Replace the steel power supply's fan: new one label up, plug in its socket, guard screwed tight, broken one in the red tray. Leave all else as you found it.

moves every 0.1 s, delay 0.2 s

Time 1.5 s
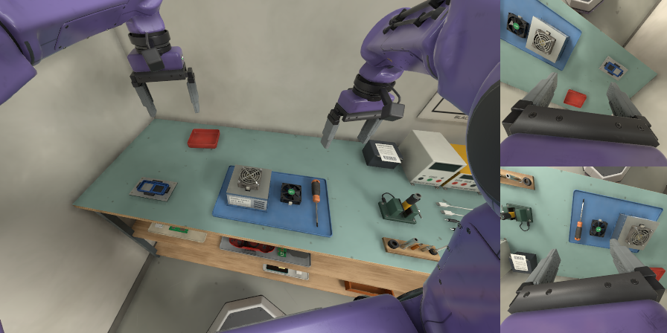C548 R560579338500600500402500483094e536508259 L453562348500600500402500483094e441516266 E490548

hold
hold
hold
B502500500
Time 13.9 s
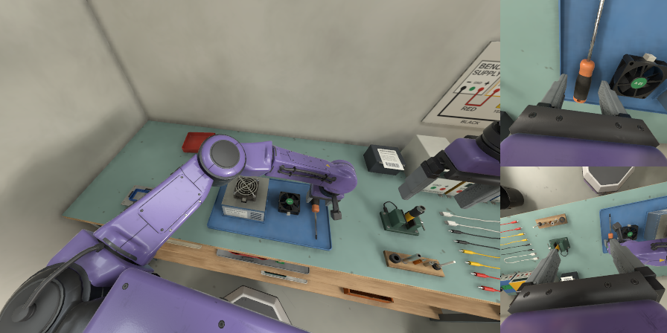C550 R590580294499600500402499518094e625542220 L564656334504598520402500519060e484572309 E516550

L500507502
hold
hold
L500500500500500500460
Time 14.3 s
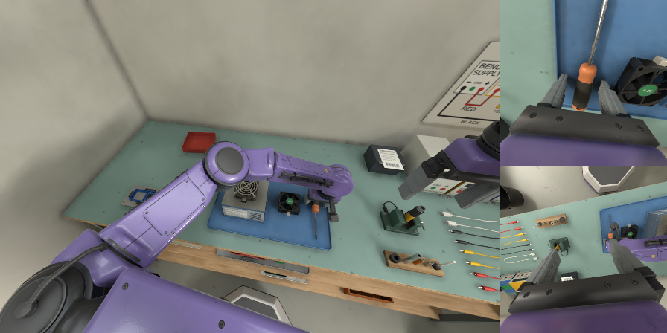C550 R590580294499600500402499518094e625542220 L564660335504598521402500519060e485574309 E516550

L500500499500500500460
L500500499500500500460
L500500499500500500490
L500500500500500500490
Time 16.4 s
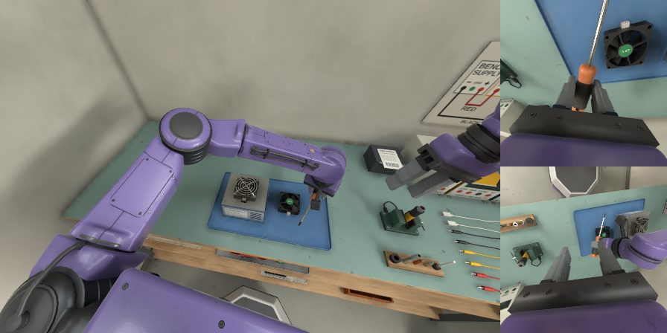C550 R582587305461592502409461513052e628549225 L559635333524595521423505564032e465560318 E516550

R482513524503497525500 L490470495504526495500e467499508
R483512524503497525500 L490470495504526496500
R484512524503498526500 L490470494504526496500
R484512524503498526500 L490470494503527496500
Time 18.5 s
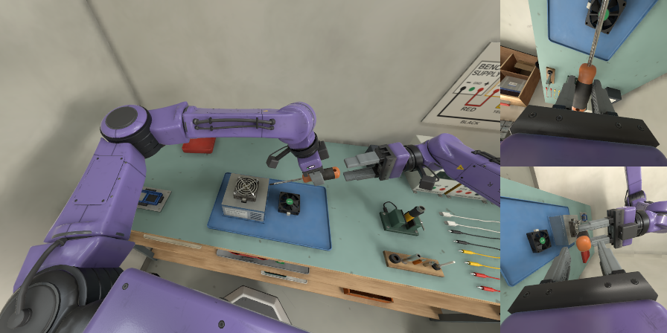C550 R564600327406533500467406500052e626565246 L549607327548588499501501600032e439561322 E516550

R470510500
R479507500500501500500
hold
R495502499
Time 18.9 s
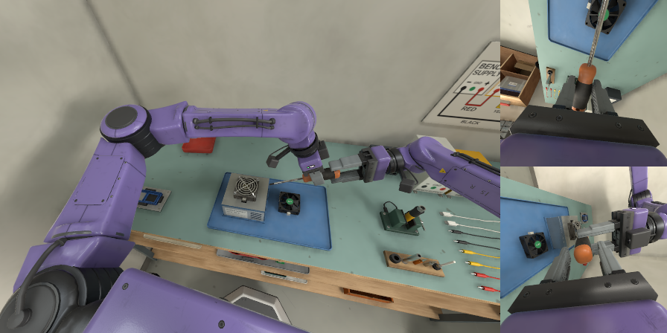C550 R554603327406534501466406500052e626566247 L549607327548588499501501600032e439561322 E516550

R499501499500500500460
R500500500500500500460
R500500500500500500460
R500500500500500500490
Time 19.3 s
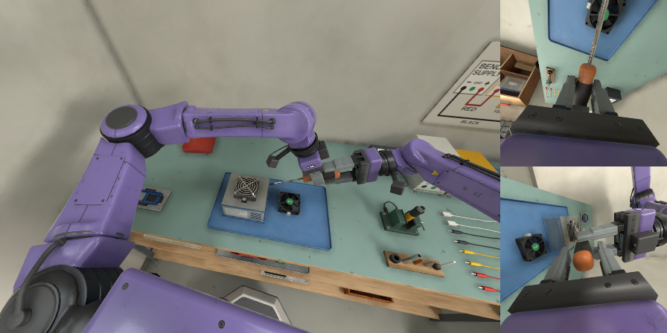C550 R552603327406534501466406500030e626566248 L549607327548588499501501600032e439561322 E516550

R500500500500500500490
R500500500500500500490
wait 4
L500499500500500500524
hold
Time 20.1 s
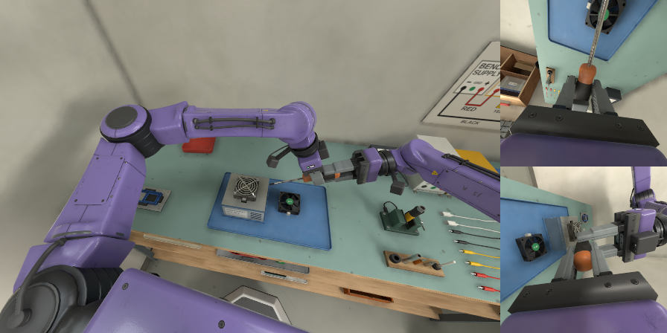C550 R552603327406534501466406500028e626566248 L549607327548588499501501600032e439561322 E516550

hold
hold
L495494500
L488484500
L473477502500498501500
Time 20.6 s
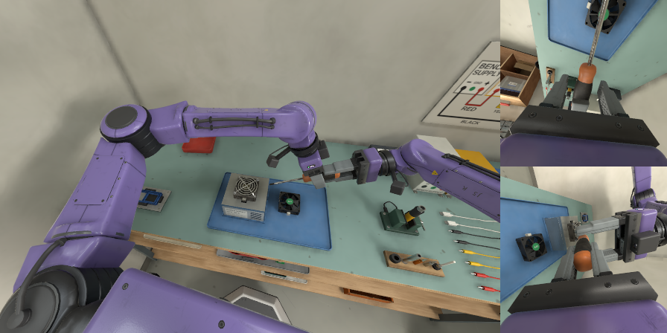C550 R552604327406534501466406500028e626566248 L549607327548588499501501600056e439561322 E516550

L456477505499494502500e460489493
Re501505499 L453484507499493503500e460493493
Re502512499 L464491505
R499499500e504519495
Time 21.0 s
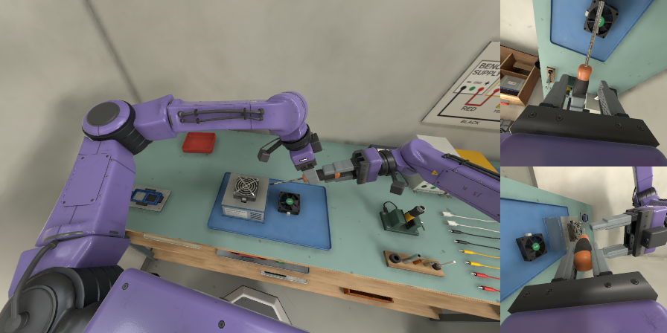C550 R552604327406534501466406500028e625566248 L539600328547588501497501600056e430558320 E516550

Re504523495
Re504525496
R500499500500501500500e502524496 L497501500e500501500
R495498502498503498500e501515498 L479503504499496501500
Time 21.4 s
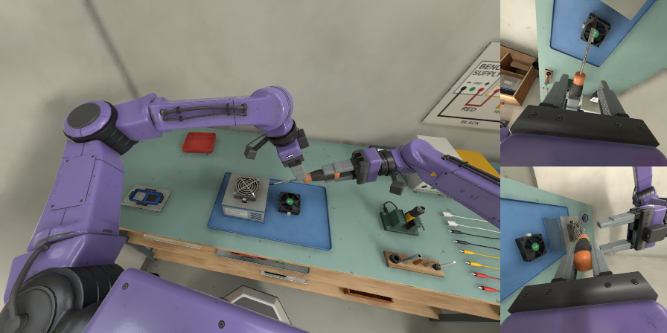C550 R552604327406535501465406500028e626570247 L535600329546589501495502600056e426558320 E516550

R489496505496506494500e500503499 L457506508499492503500
R483493507493510490500 L439508511498488504500
R477491509491513487500 L429509512498487505500
R474489510489516485500 L426509512498486506500
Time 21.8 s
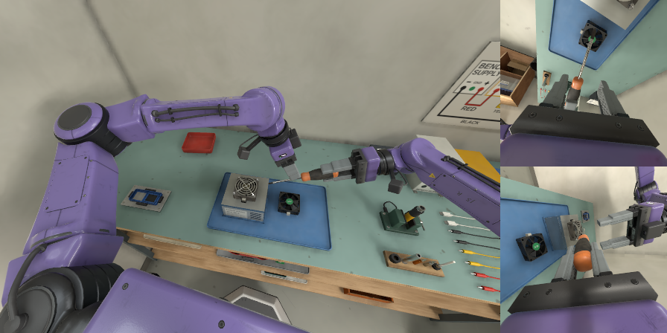C550 R551603328407537503463407503028e626576246 L528601330544590503490502599056e422558319 E516550

R474489511489517484500 L425510513498486507500e446507472
R474489511488517484500 L426510513498486507500e449511470
R475489510488517484500 L425511513498486507500
R474489510488517484500 L425511513498486506500
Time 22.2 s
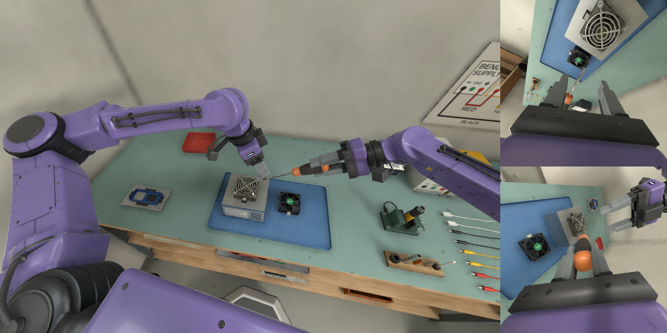C550 R542600331417555513449417523028e625566249 L503604335538592508474503596056e402560309 E516550

R475488510489517484500 L424510513498486506500
R475488510489517483500 L424510512498486506500
R475489509489517483500e469456520 L425510512498486507500
R475489510488517483500 L425510512498486507500
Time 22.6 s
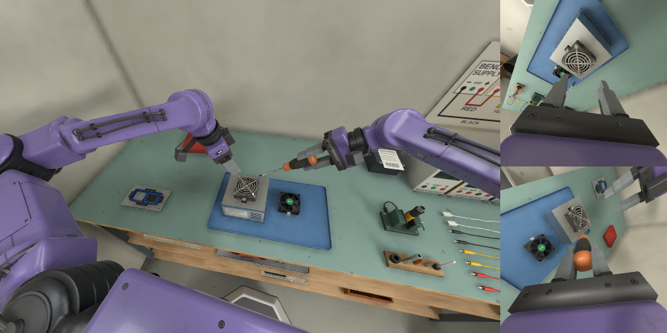C550 R534597334431570519442431542028e619554254 L481607339531594511460503591056e388564298 E516550

R475488509488517484500 L425510513497486507500
R476488509488517484500 L425510513497486507500
R476488508489517484500 L427510512498486506500
R476488508489517483500 L435509510498488506500
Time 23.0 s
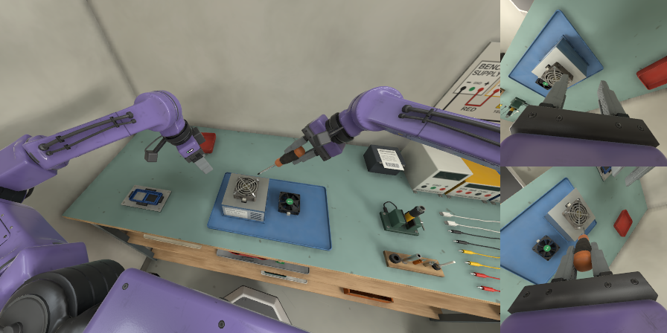C550 R527593337448583519440448561028e607541261 L458610343523596512447502585056e379569286 E516550

R475487508489517483500 L447507508499490505500
R475487508488517483500 L465505506
R476487508488517484500e438482516 L480503504
R476487507489517484500e437488515
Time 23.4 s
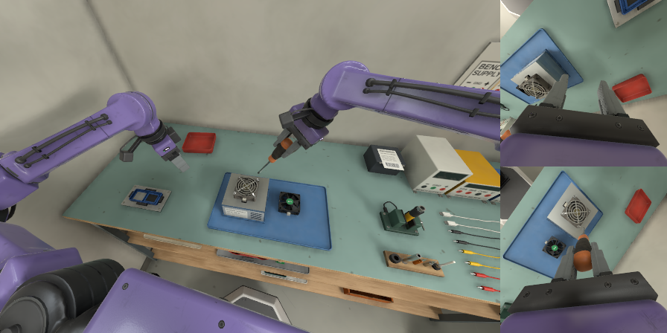C550 R519590340467593516445467577028e590530266 L441612346517598513437500578056e375573278 E516550

R476487507489517484500e436495515 L498500500
R476489506489516484500e434502516
R476493506489516484500e437511518
R479504504491513487500
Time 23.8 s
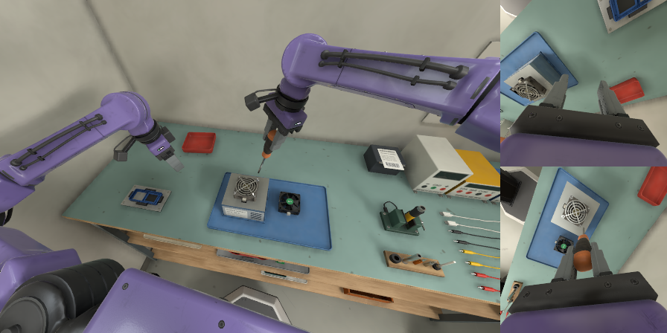C550 R512586342486599508456487589028e570527271 L438612346516598513436500577056e374573277 E516550

R484514503494510490500 L500500500
R491517502
hold
R499505500499501499500
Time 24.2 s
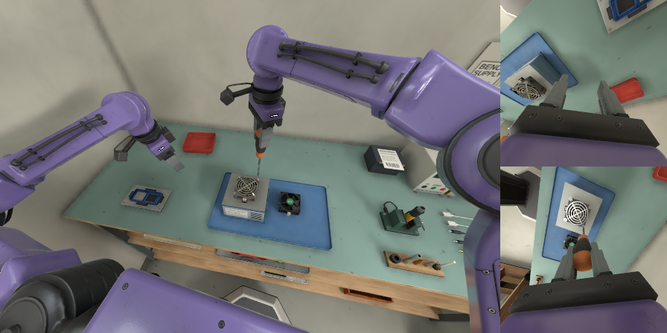C550 R507588343499600501466499594028e557531275 L439612346516598513437500577056e375573277 E516550

hold
hold
R500500500500500500500
hold
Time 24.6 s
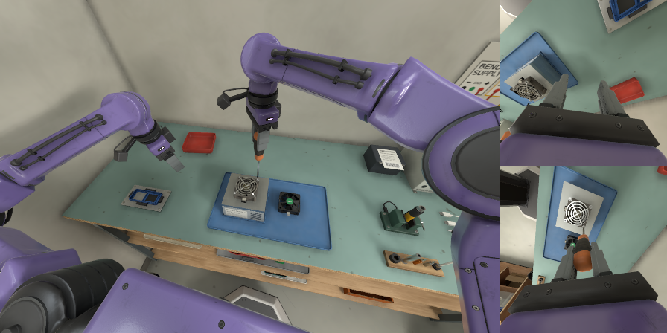C550 R506590344500600500467500594028e555532276 L438612346516598513437500577056e374573277 E516550

R501502500
R501504500500500501500
R501507500
R501509500499497501500
R501508500500478500500
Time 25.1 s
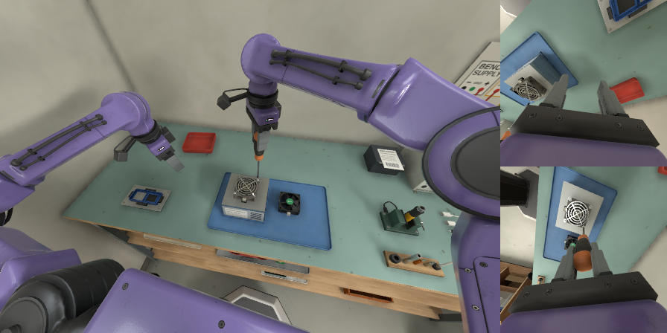C550 R506590344499600500467500594028e556532276 L438612346516598513437500577056e374574277 E516550

R500505499500453500500e510512509
R500502499500432500500e513517511
R500501499500421500500
R500502500499417501500e514522513
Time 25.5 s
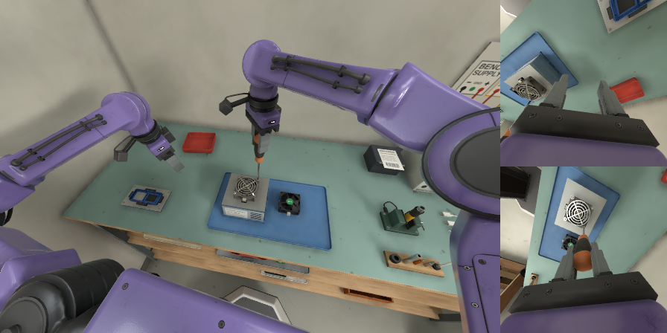C550 R506592344500600500444500583028e558535277 L438612346516598513437500577056e374574277 E516550

R500502500499415501500
R500501500499415500500e511524513
R500501500500415501500
R500501499500415501500
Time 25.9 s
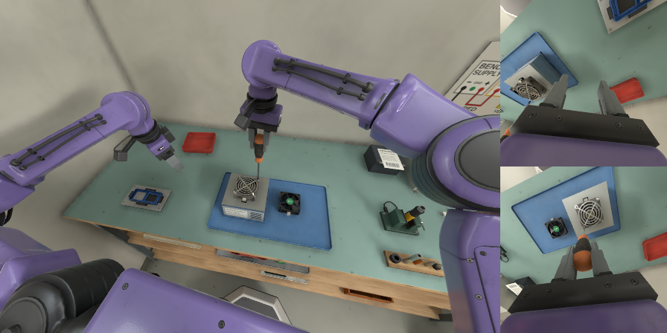C550 R506592343500600499401500511028e562541281 L438612346516598513437500577056e374573277 E516550

R500501500500415501500e509524510
R500501500500415501500
R500501500500415500500e506528510
R500501500500415500500
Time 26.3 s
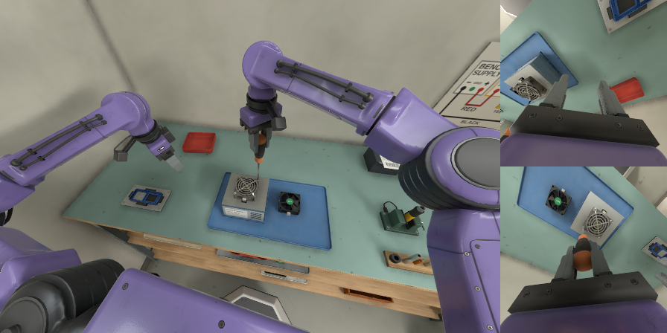C550 R506592343501600500430500429028e564547284 L438612346516598513437500577056e374574277 E516550

R500501499500415501500e505529509
R500501499500415501500
R500501499500415501500e501529508
R500501500500415501500
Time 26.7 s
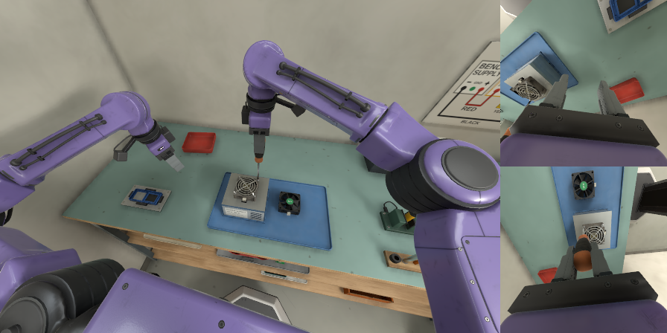C550 R506592343501600500511500401028e566555287 L438612346516598513437500577056e374573277 E516550

R500501500500415501500e497529506
R500501500500415501500e498520504
R500501500500415501500e499513502
R500501500500416501500e500507501
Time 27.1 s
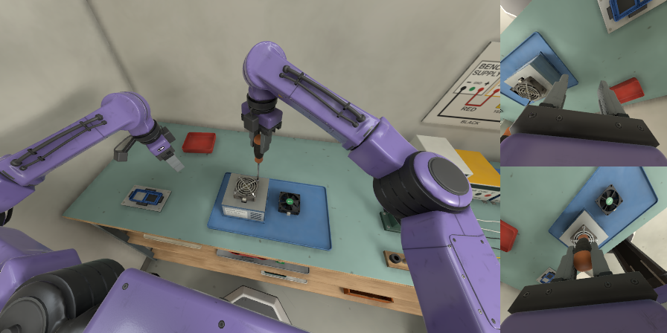C550 R507592343500600501585500447028e565563288 L438612346516598513437500577056e374574277 E516550

R500501500500418501500e501504500
R499501500500438501500
R499501500500462500500
hold
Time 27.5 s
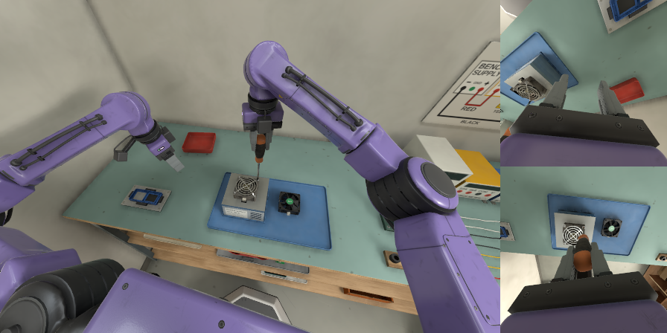C550 R507592344499600501595500531028e565564289 L438612346516598513437500577056e374573277 E516550

hold
R500501499500498501500
hold
hold
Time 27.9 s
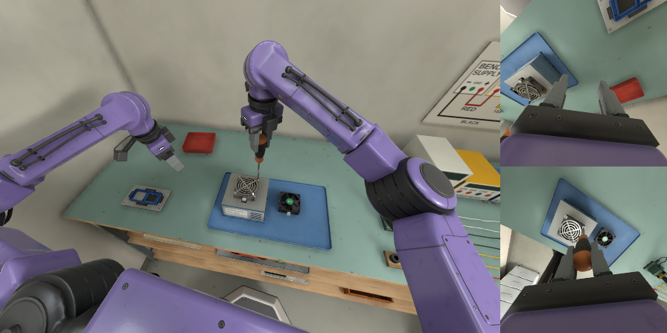C550 R507592344499600501585500552028e565565289 L438612346516598513437500577056e374573277 E516550

hold
R499497499
R498494499500505500500
R498494499499525500500
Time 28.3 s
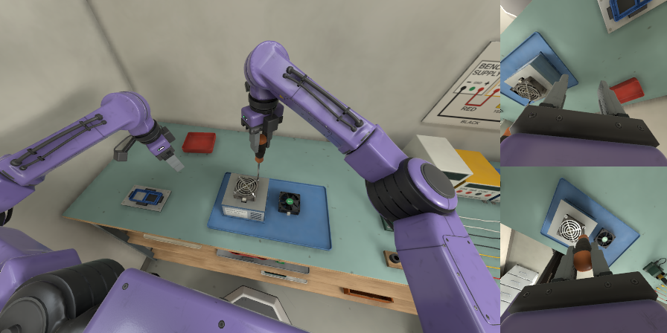C550 R507592343499600501585500553028e565565289 L438612346516598513437500577056e374573277 E516550

R498495499499549501500e501480497
R499497499500570500500e503476495
R500498500500580500500
R500499500500583500500e502473493
